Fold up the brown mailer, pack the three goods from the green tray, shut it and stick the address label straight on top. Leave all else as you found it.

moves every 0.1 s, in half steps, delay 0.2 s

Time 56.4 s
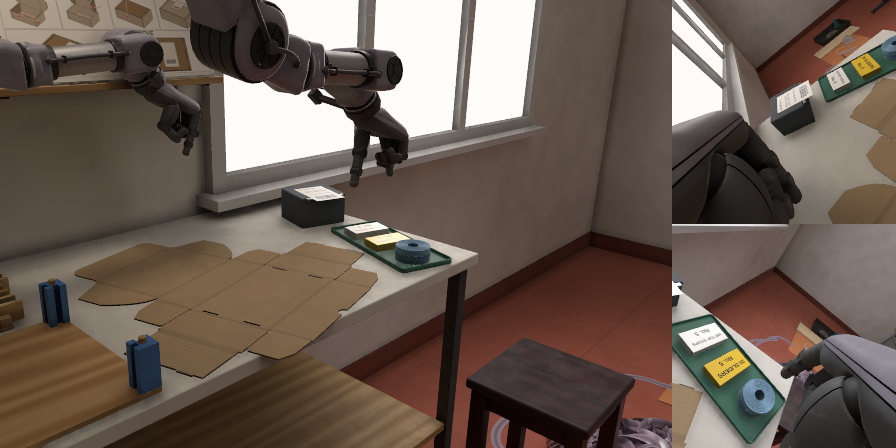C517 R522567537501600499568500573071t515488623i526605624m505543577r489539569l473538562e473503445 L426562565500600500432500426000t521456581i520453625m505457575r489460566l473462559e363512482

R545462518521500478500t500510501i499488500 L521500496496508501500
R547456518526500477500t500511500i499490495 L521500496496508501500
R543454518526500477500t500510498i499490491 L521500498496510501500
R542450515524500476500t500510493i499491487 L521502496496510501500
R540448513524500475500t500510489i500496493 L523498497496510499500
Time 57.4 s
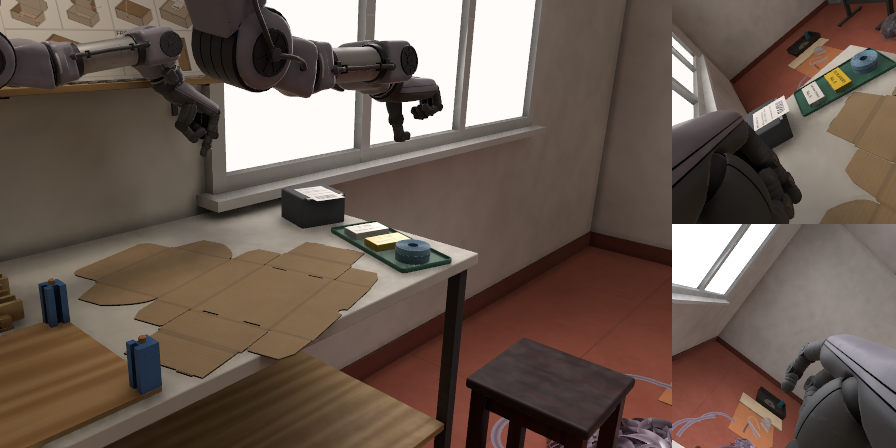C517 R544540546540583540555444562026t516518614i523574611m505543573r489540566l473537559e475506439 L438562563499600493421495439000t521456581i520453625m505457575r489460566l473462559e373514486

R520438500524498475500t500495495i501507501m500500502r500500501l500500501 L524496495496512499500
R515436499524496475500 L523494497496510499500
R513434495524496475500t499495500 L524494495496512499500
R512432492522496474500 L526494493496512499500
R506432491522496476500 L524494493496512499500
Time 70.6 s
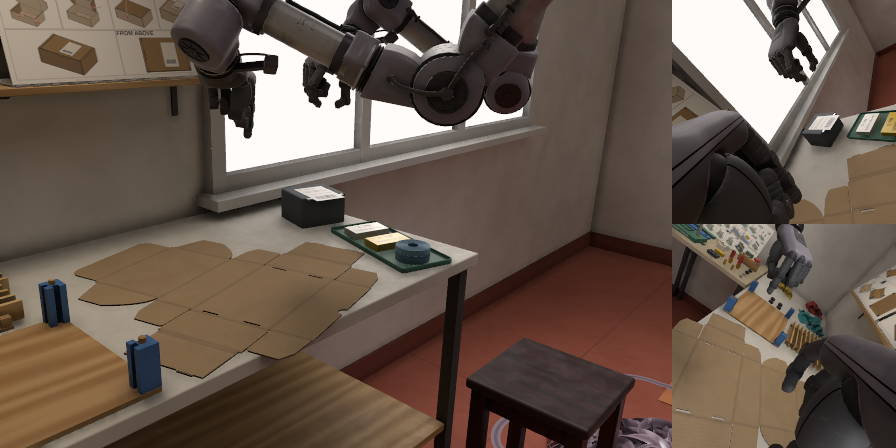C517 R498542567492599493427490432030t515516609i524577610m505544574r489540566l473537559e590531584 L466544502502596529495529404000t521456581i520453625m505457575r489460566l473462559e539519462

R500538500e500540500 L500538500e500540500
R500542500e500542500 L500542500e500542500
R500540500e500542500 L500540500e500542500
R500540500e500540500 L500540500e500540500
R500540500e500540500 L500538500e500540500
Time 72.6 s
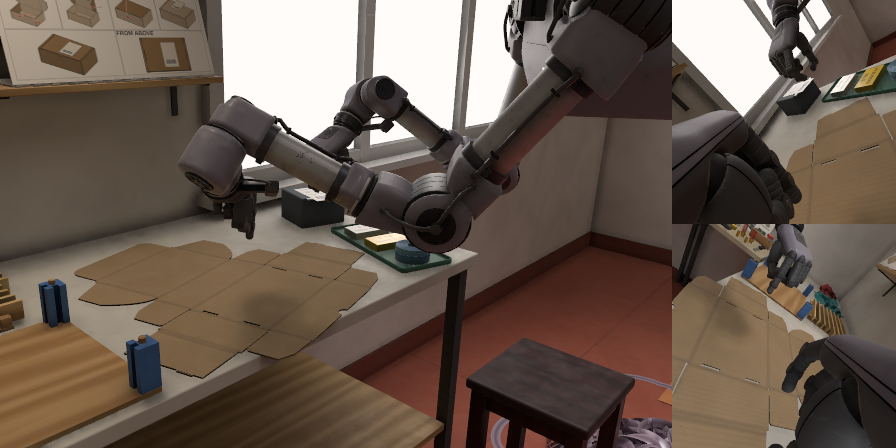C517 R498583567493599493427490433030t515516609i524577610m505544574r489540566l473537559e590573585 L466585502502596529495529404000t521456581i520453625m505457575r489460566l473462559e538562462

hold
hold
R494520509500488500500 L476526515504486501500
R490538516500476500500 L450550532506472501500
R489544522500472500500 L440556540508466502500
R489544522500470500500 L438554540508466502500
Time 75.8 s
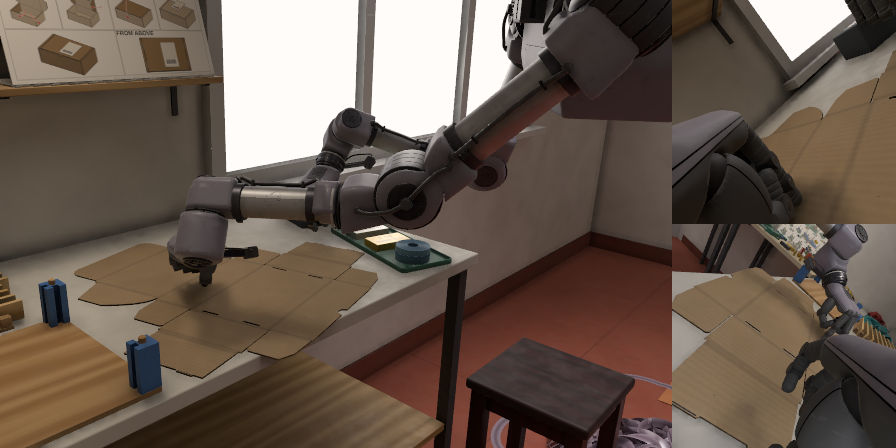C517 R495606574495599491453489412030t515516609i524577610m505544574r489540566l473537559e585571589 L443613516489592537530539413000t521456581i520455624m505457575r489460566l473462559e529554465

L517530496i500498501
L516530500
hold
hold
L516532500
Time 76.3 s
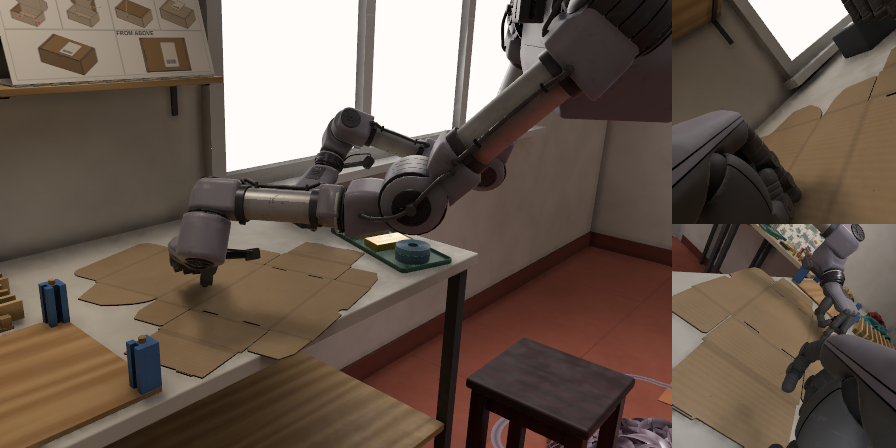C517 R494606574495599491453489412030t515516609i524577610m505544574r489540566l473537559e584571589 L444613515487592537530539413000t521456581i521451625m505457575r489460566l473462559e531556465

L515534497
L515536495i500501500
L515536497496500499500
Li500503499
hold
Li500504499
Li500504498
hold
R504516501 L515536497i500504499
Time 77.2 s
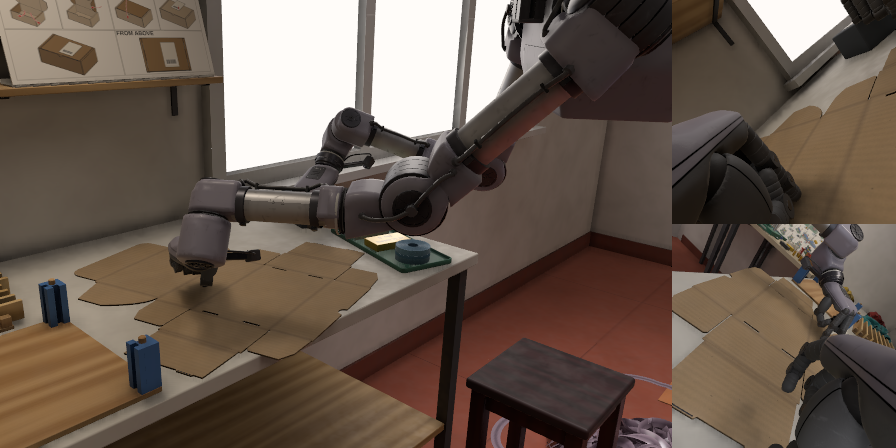C517 R494606574495599491453489412030t515516609i524577610m505544574r489540566l473537559e585571589 L444613515487592537530539413000t521456581i521451625m505457575r489460566l473462559e531556465

R506542499 Li500503499
R507554497
R503546497
R501526496
R502510498 Li499506498
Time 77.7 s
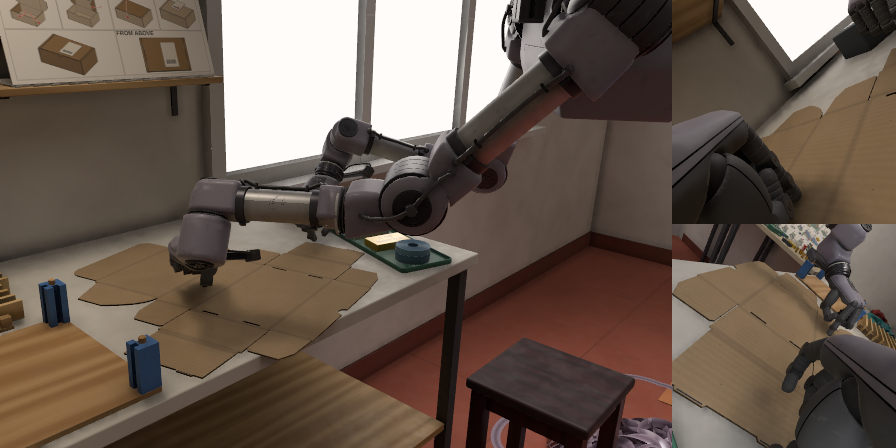C517 R494614574495599490453489412030t515516609i524577610m505544574r489540566l473537559e584572585 L444613515487592537530539413000t521456581i521450625m505457575r489460566l473462559e531556465

R506504501
Li499506498
hold
R503502495
R498502483
R496502481 Li500506498
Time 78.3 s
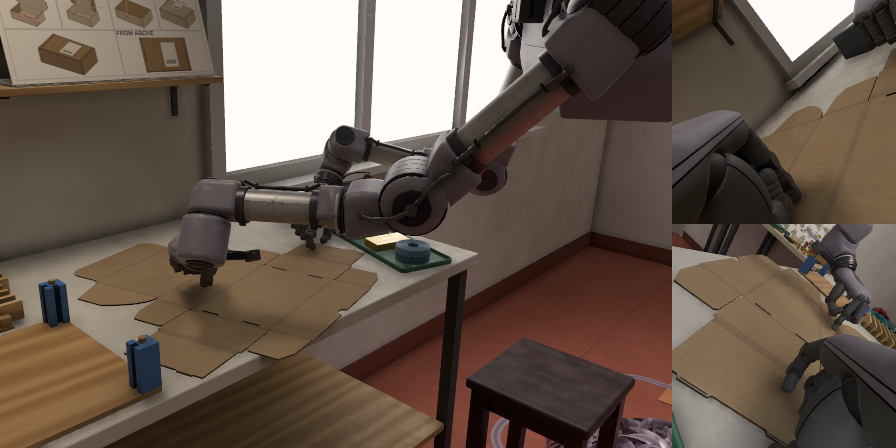C517 R494616573495599491453490412029t516516608i524577610m505544574r489540566l473537559e584573584 L444613515487592537530539413000t521456581i521452625m505457575r489460566l473462559e531556465

hold
hold
Rt500502500
hold
R504496493
R504484493t500503499
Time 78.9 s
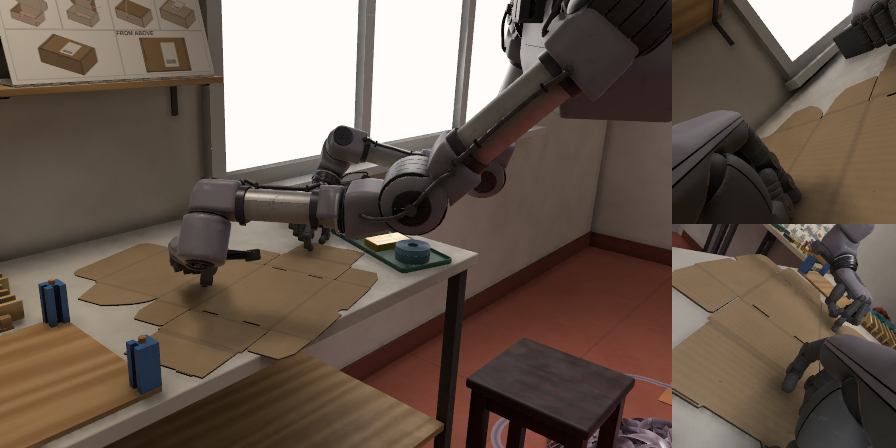C517 R493616571495599491453490412031t516514609i524577610m505544574r489540566l473537559e583573582 L444613515487592537530539413000t521456580i520453625m505457575r489460566l473462559e531556465

R502472490
R501466488t500504498
R500466484
R496466481t500505498 Li500504498
R493468476
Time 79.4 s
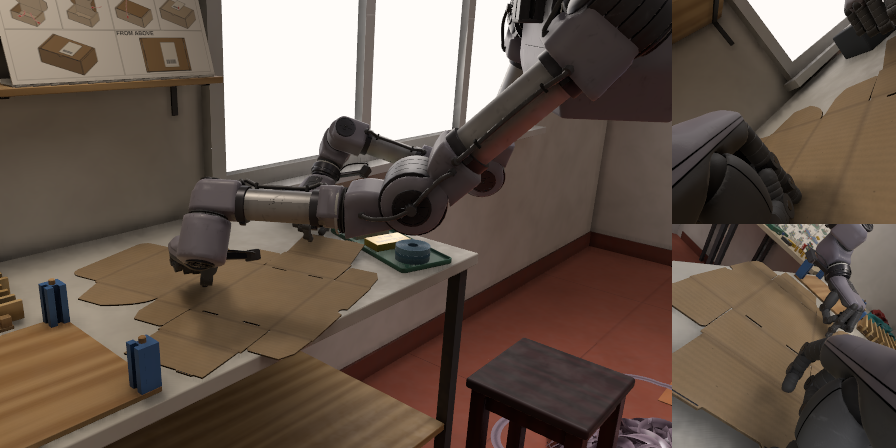C517 R492609570495599491453490412031t515514609i524577610m505544574r489540566l473537559e582573583 L444613515487592537530539413000t521456580i520453624m505457575r489460566l473462559e531556465

R492468472 Li500503499
R491472467
R489478465
R488484463t500504499
R486488460
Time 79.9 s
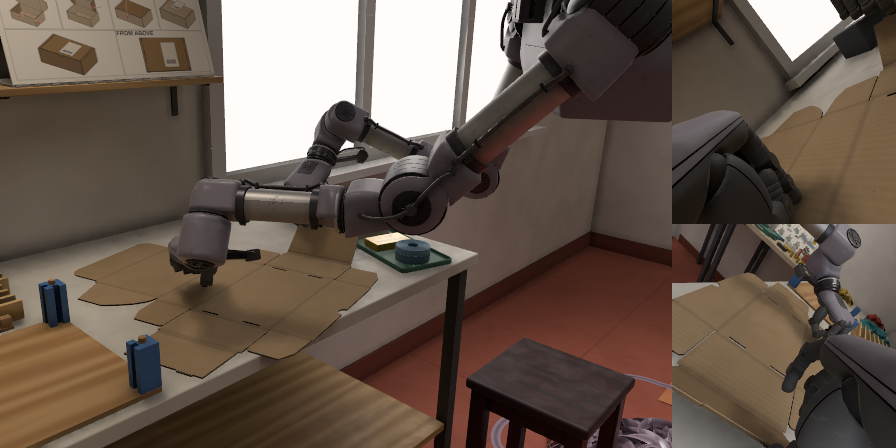C517 R489600565495600492453490412029t516516608i524577610m505544574r489540566l473537559e578574578 L444613515487592537530539413000t521456580i520453624m505457575r489460566l473462559e531556465

R487492458
R488498461t499501500 Li500502499
R492502470
hold
Rt499499501
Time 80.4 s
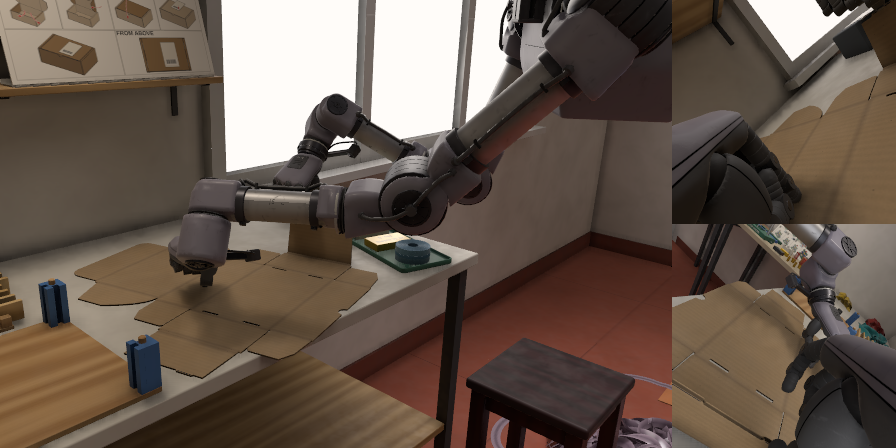C517 R485596555495599491453490412027t516518607i524577610m505544574r489540566l473537559e571574567 L444613515487592537530539413000t521456580i520452625m505457575r489460566l473462559e531556465

hold
Rt499498501
R506498499
R509472504t499498502 Li500501499
R497460512502500502500t500499501
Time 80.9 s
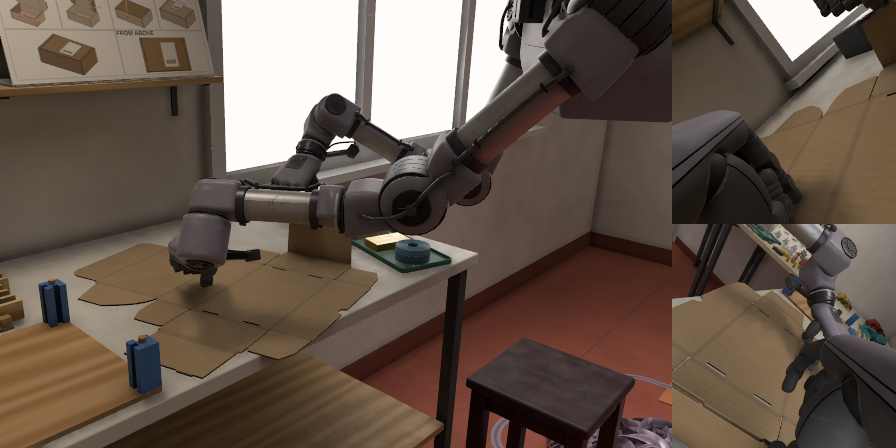C517 R485596555495599491453490412028t515517608i524577610m505544574r489540566l473537559e571574567 L444613515487592537530539413000t521456580i520453624m505457575r489460566l473462559e531556465

R465484519506504511500 Li500501499
R440510520508504518500 Li500500499
R432520520510504521500 Li500499500
R429522523511504523500
R429522523511506523500 Li500499500
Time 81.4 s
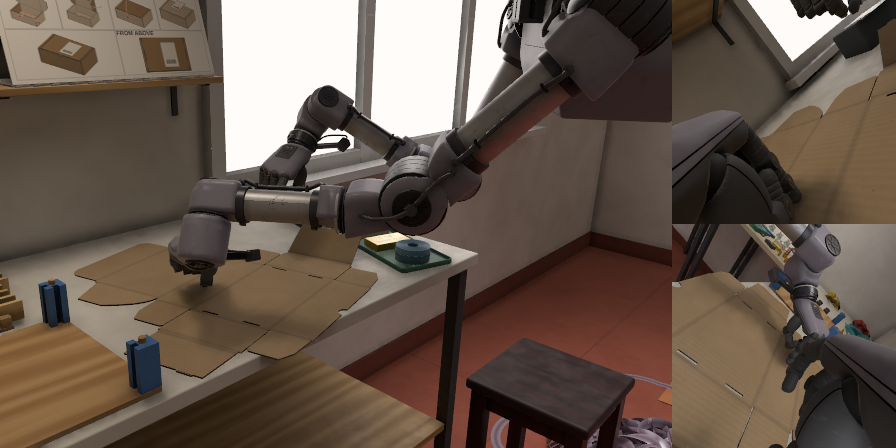C517 R473593560483599496452489413029t515516609i524577610m505544574r489540566l473537559e565572568 L444613515487592537530539413000t521456580i520452625m505457575r489460566l473462559e531556465

R429526523510504521500 Li500499500
R431538524506502511500 Li500498500
R433550526
R434552529 Li500498500
R434552529
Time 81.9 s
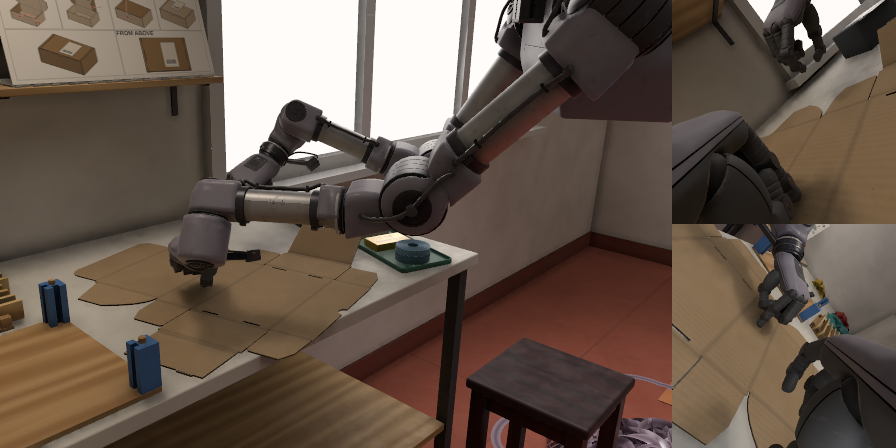C517 R452601567471596503452488413029t515516609i524577610m505544574r489540566l473537559e553566568 L444613515487592537530539413000t521456580i521451625m505457575r489460566l473462559e531556465

R437550527
R446548523 Li500498500
R471540510 Li500497500
R494532501
R505522497
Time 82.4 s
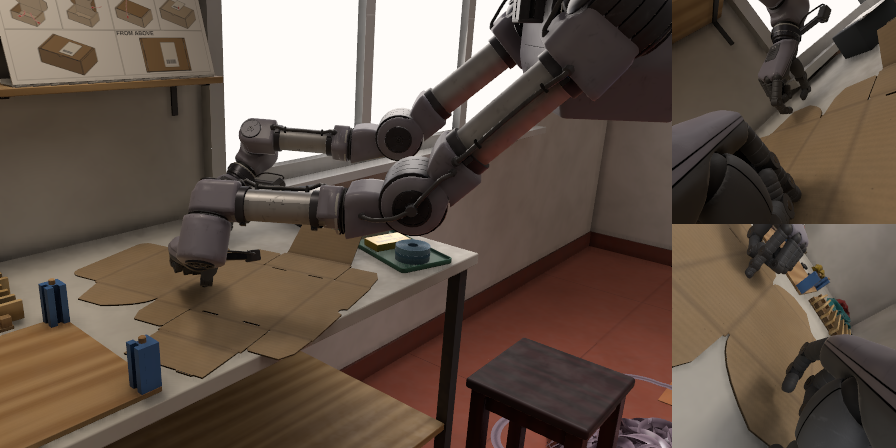C517 R436614573471596503452487413029t515516609i524577610m505544574r489540566l473537559e534550571 L444613515487592537530539413000t521456580i521451625m505457575r489460566l473462559e531556465

hold
Li500497501
Rt501500500
R505504497
R499504487 Li500498500
R496504481
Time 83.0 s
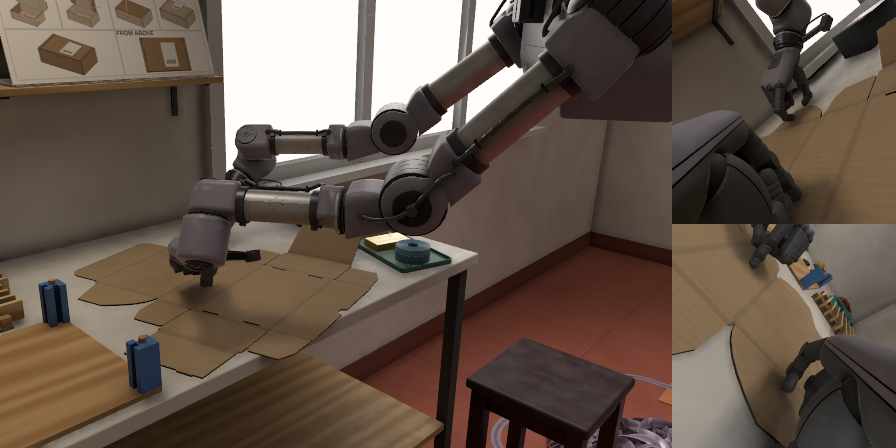C517 R436616572470595503452488413029t515516608i524577610m505544574r489540566l473537559e533550570 L444613514487592537530539413000t521456581i521450626m505457575r489460566l473462559e531556465

R499504487
R503504495 L515536499
Li500496501
hold
R503502495
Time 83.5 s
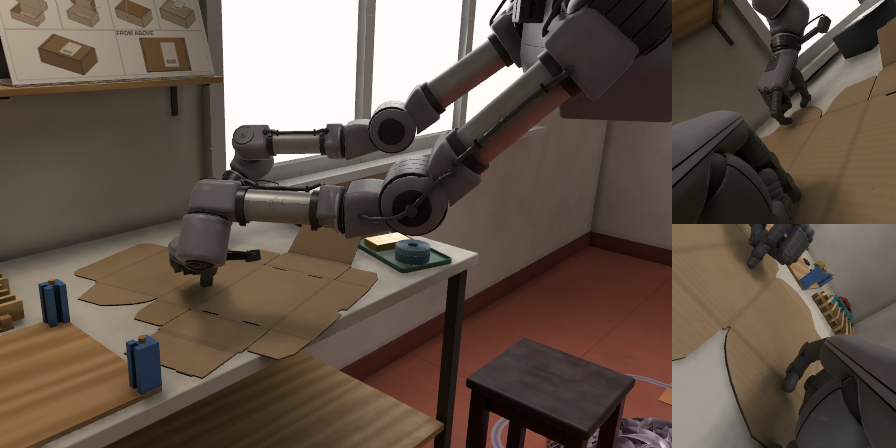C517 R435616570470595504451488413030t516515608i524577610m505544574r489540566l473537559e532549569 L444613515487592537530539413000t521456581i521451625m505457575r489460566l473462559e531556465

R504492493
R502480492 Li500495501
R500470490
R499468487t500502499
R497474485
R498478483t500503498
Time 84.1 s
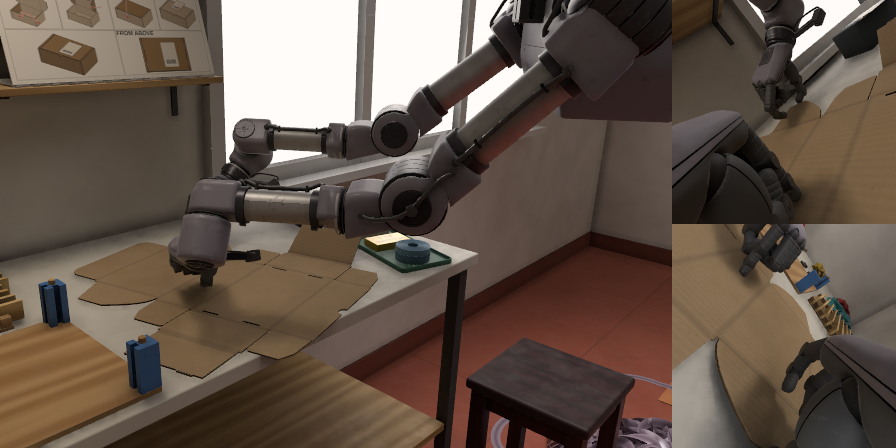C517 R434610569470595503451488413031t516514609i524577610m505544574r489540566l473537559e534551568 L444613515487592537530539413000t521456581i521451625m505457575r489460566l473462559e531556465

R498482483 Li500494501
R496482483t500504498
R494484480
R495486476
R495488476t500503499
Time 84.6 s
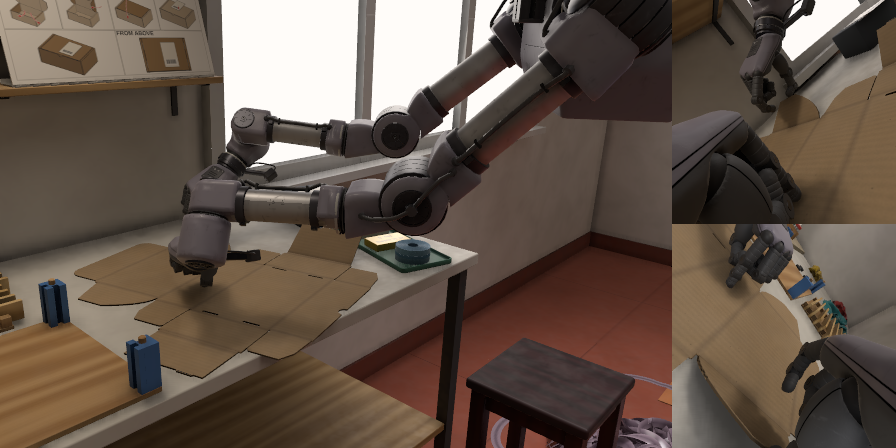C517 R433604566471595504451488413030t515515608i524577610m505544574r489540566l473537559e533550566 L444613515487592537530539413000t521456581i521451625m505457575r489460566l473462559e531556465

R495492476
R493494474 Li501493502
R493496474t501502500
R493500474
R495500478
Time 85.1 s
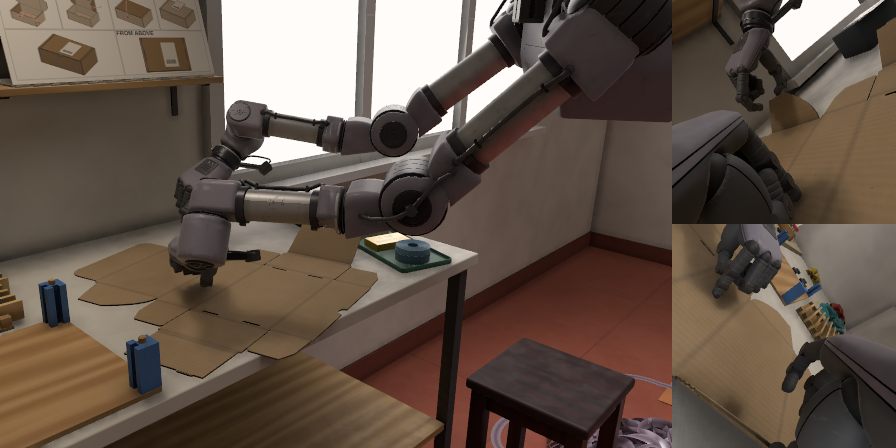C517 R430600561470595504451488413028t515517607i524577610m505544574r489540566l473537559e532549563 L444613514487592537530539413000t521456581i521450626m505457575r489460566l473462559e531556465

R501496488t501501500
R508494502t501500501
R517498526t500499501 Li500496501
R525508546t499498501
R531514556
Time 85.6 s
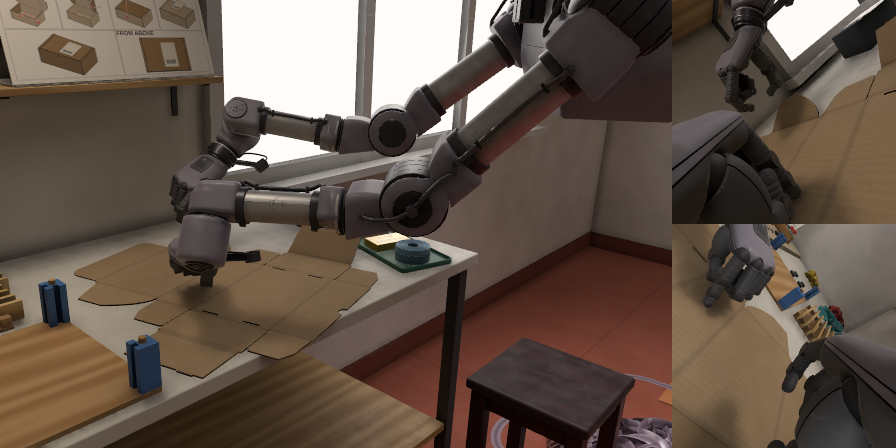C517 R431598562470595503452488413028t516517608i524577610m505544574r489540566l473537559e532550563 L444613514487592537530539413000t521456581i521448626m505457575r489460566l473462559e531556464

R528512549 Li500497501
R518508529
Li500497500
Li500499500
hold
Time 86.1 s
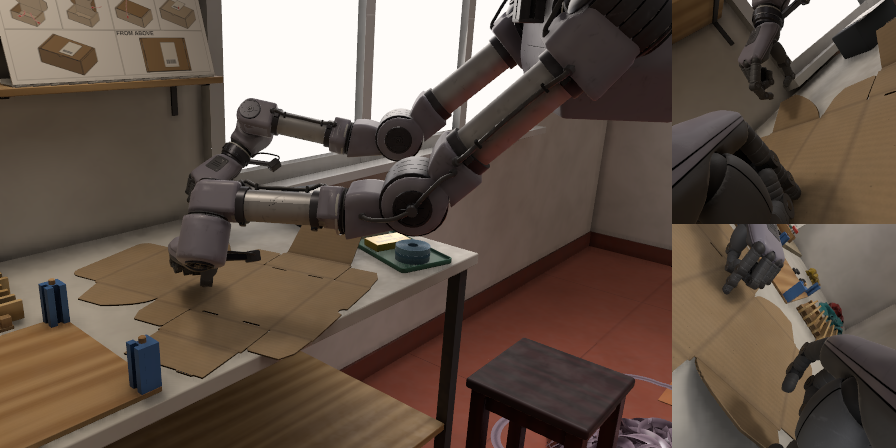C517 R435600570470595503452488413029t515516609i524577610m505544574r489540566l473537559e536553569 L444613514487592537530539413000t521456581i521449626m505457575r489460566l473462559e531556464

Li500498500
hold
R506504499
R508504502
R508504502
hold
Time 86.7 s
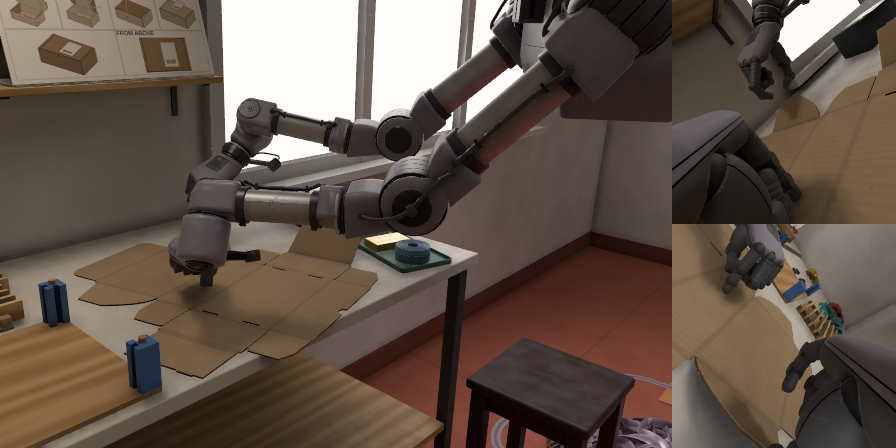C517 R435600570470595503452488413029t515516609i524577610m505544574r489540566l473537559e536553569 L444613515487592537530539413000t521456581i521450625m505457575r489460566l473462559e531556465

hold
R514512501496498509500 L517522498i500496501
R524522501494496519500 L517506496495500497500
R533528501491494521500 L517490496
R527524500491494521500 L516478491498500498500i500498500
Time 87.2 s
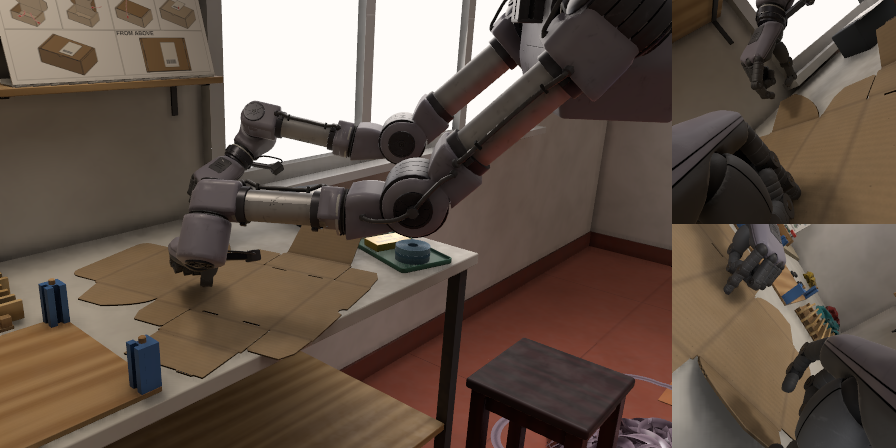C517 R437602570464593500454482413029t515516609i524577610m505544574r489540566l473537559e541557570 L445613514488593536530538412000t521456581i521449626m505457575r489460566l473462559e533557465

R510512500495496513500 L530482474500496498500i500501500
R502504500 L555492453502490500500i500502500
L574502442502488500500
L576504441504490501500i500501500
L572504442504490501500
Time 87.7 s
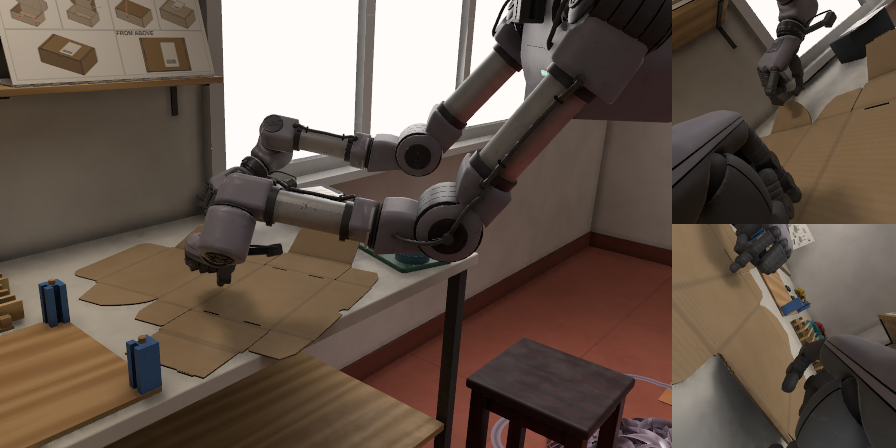C517 R440605570455589495459475413029t515516609i524577610m505544574r489540566l473537559e547561573 L457609505486593535536538415000t521456581i520453624m505457575r489460566l473462559e549568462

L572502442504488501500
L572504442504490501500
L569506446504490501500
L548516457504490501500
L524526475504492501500
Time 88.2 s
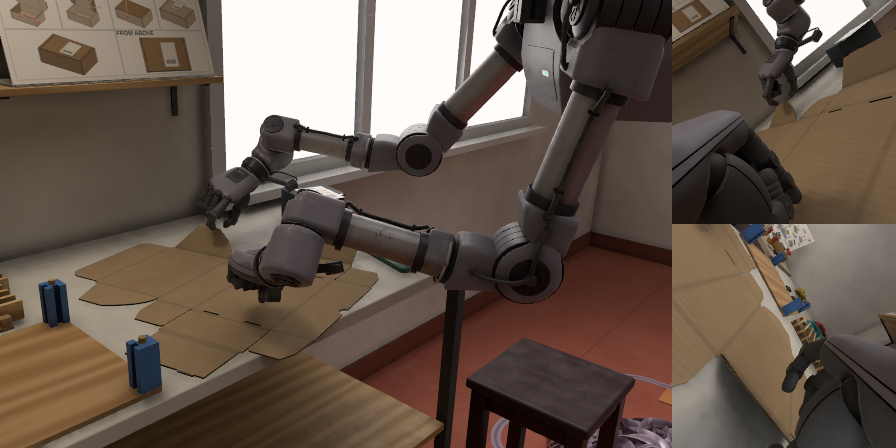C517 R440605570455589495459475413029t515516609i524577610m505544574r489540566l473537559e547561573 L478610489481591537544542421000t521456581i520453625m505457575r489460566l473462559e573577452

L506520489
L500508498500498500500
hold
Li500501500
hold
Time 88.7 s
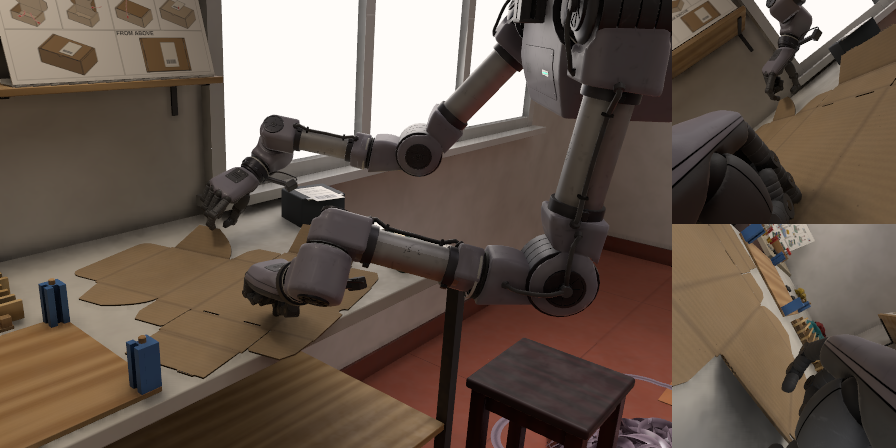C517 R440605570455589495459475413029t515516609i524577610m505544574r489540566l473537559e547561573 L479613487479590538547543423000t521456581i520452625m505457575r489460566l473462559e579578449

hold
R498500502
R496500501
hold
hold
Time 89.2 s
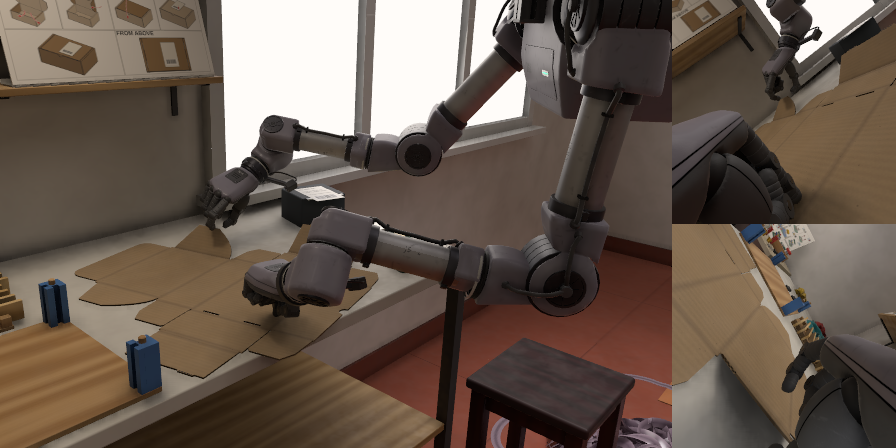C517 R440605570455589495459475413029t515516609i524577610m505544574r489540566l473537559e546560573 L479613487479590538547543423000t521456581i520453625m505457575r489460566l473462559e579578449

hold
L500508498
L500514498
L500520498
L500524498
L500528500498500500500
R500500500 L500530500
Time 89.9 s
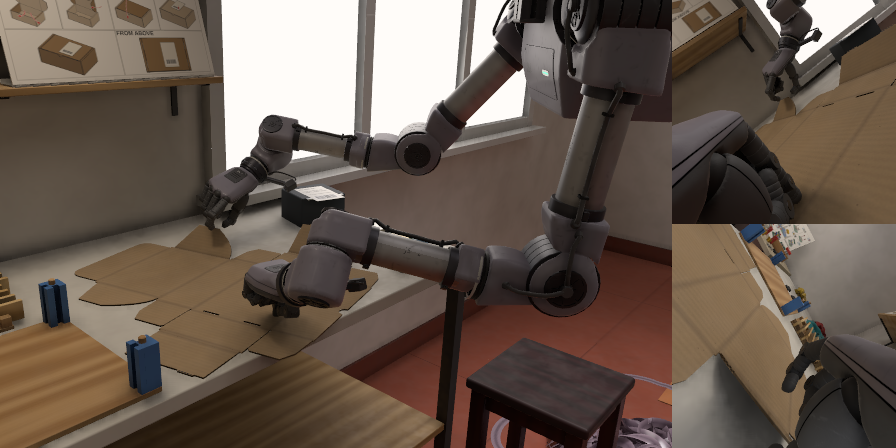C517 R440605570455589495459475413029t515516609i524577610m505544574r489540566l473537559e546560573 L479613486479590538547544423000t521456580i520453625m505457575r489460566l473462559e579578448

Li500499500
hold
hold
Li500499500
L502530498i500499500
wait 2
L504530499
L509530498
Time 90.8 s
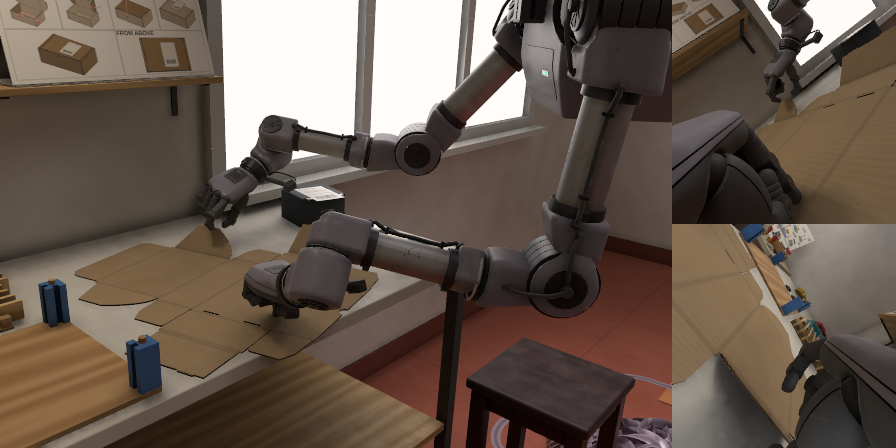C517 R440605570455589495459475413029t515516609i524577610m505544574r489540566l473537559e546560573 L479613487479589539546545424000t521456580i520453624m505457575r489460566l473462559e579578448

L513530499
Li500499500
hold
hold
R494510480 L510532500
R484516460t500501500i500498500
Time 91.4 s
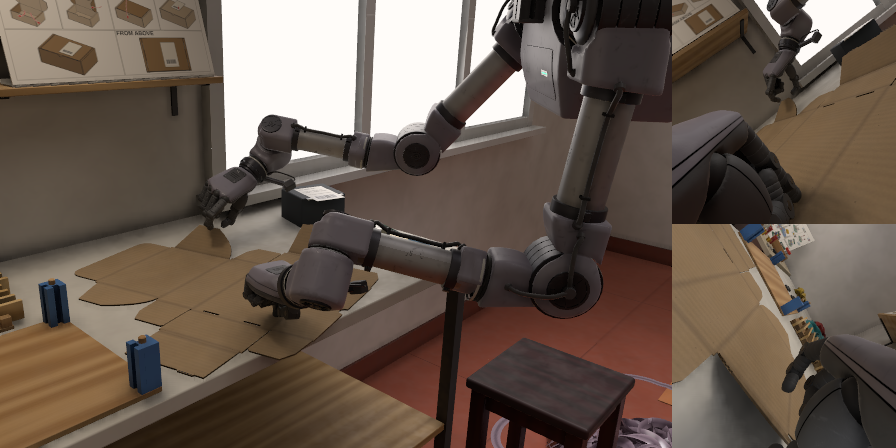C517 R439605570455589495459475413029t515516609i524577610m505544574r489540566l473537559e546560573 L479613486478589539546545424000t521456580i521452625m505457575r489460566l473462559e580578448

R483502457t500504500i499495500 L510532500
R487484466t500499500i499494500 Li500501499
R489484475t500499500i499492500 Li500501499
R494496482i499491500
R497506497i499495500 Li500500499
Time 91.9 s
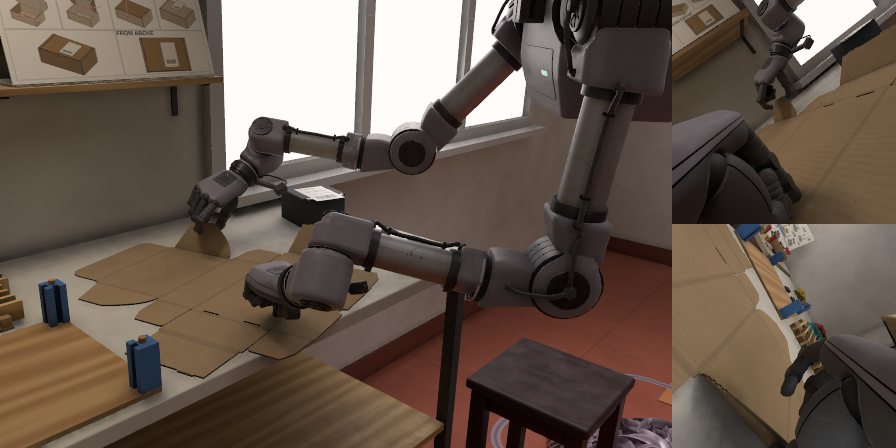C517 R435604560455589495459475413027t515515609i523571610m505544574r489540566l473537559e542558566 L479613486478589539546545424000t521456580i521452625m505457575r489460566l473462559e580578448

R498512508t500504499i500500499m500500499r500500499l500500499
R502510511t501509498i500498497m500500497r500500497l500500498 Li500499500
Rt501513498i500493496l500500497
Rm500500497r500500497
Rt500510498i499493498m500500497r500500497l500500498
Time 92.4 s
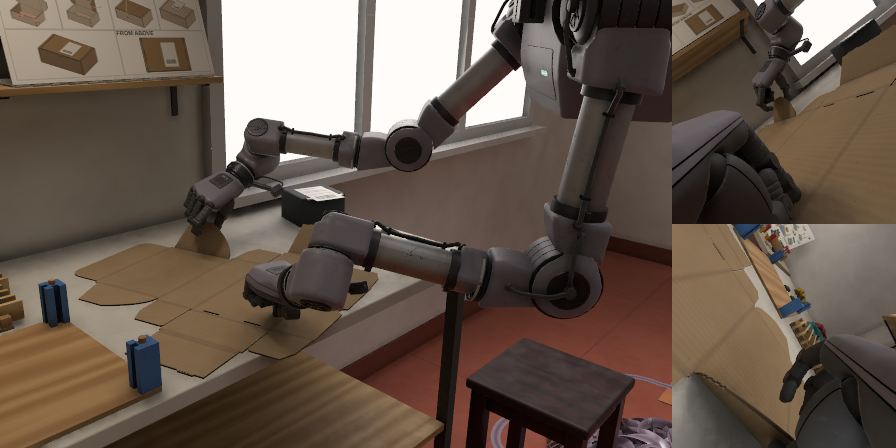C517 R433606561455589495459474413016t516522607i522563607m505544572r489540563l473537557e540557567 L479613486478589539546545424000t521456580i521451625m505457575r489460566l473462559e580578448

Rt501508498i500495499m500500497r500500497l500500498
Rt501507498i500495499m500500497r500500497l500500498 Li500498500
Rt501508498i499494499m500500497r500501497l500500498
Rt501508498i500493499m500500497r500501497l500501498
Rt501509498i500494500m500500497l500501498 Li500497500
